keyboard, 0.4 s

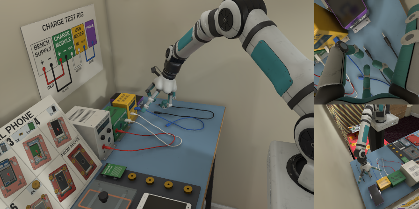R -18 594 1049, -32 94 10, 90 34 -28, 30, tips 0 -23 133, 112 -36 129, 14 18 133, -13 19 133, -112 -37 129. Base. Camera 647, -2 50 87, 100 4 0

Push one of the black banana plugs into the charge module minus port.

> a1 f24 s2 q1
